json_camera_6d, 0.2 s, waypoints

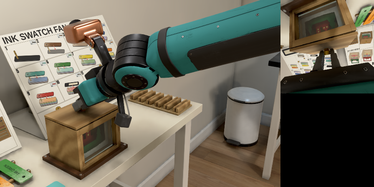R -136 24 757, -59 36 72, -67 29 -69, 19. Camera 1247, -1 -92 -38
{"arm": {"position": [-0.136, 0.024, 0.757], "rotation": [0.457, 0.886, -0.077, -0.670, 0.286, -0.685], "gripper": 0.019}}

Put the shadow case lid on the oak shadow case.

{"arm": {"position": [-0.136, 0.028, 0.757], "rotation": [0.452, 0.890, -0.060, -0.669, 0.294, -0.682], "gripper": 0.000}}
